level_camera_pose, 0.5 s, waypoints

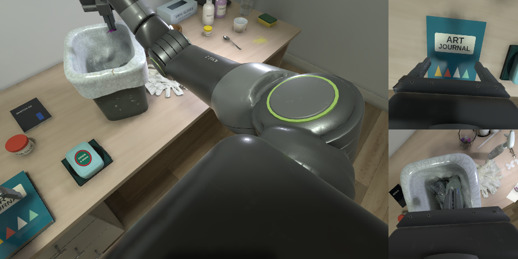R -265 341 633, -12 95 30, 96 4 26, 1. L -529 556 108, -18 97 17, 69 0 72, 110. Camera 627, 0 83 56, 100 0 0
R434585408488595530596504526001 L368639277482597517569500572110

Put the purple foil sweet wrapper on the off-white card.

R463577411479585549598517513003
